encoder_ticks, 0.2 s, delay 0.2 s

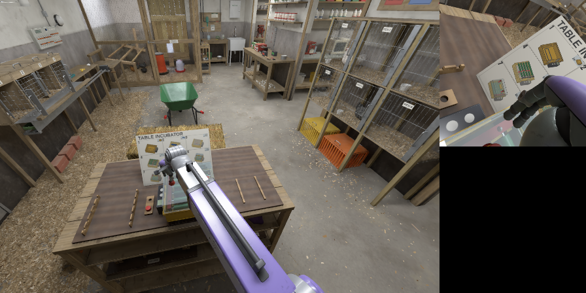R joints -17 94 79 5 -59 -9, 676 218 1043, -2 -1 -100, 91 41 -2, 33, tips 15 24 122, 24 72 123, 7 71 123, -8 32 78, -18 32 70. Torso joints 703. Base. Camera 37 146 1696, 75 -23 -62, -29 -96 0
1859,3121,79,2108,1379,1945,33,15,24,122,24,72,123,7,71,123,-8,32,78,-18,32,70,703,0,0,2048

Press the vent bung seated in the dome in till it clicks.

1860,3126,75,2108,1389,1944,35,15,23,123,24,72,123,7,72,123,-9,31,77,-18,32,71,704,0,0,2048
